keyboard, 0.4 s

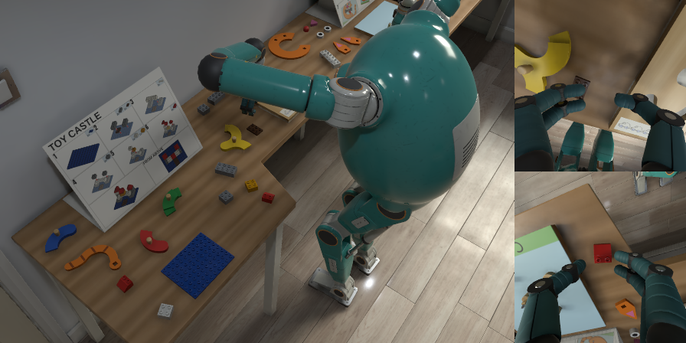R 547 1141 1585, 0 100 0, -81 0 -59, 41, tips 0 -30 146, 12 28 147, -12 28 147. L -7 1135 1222, 0 100 0, 34 0 94, 37, tips 0 27 129, 12 -27 130, -12 -27 130. Base. Camera 1195, 0 77 64, 100 -1 0

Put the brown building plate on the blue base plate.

R> x1 L> d11 f2 s42 e15 thumb 0 2 0 index 0 -1 1 middle 0 -1 1
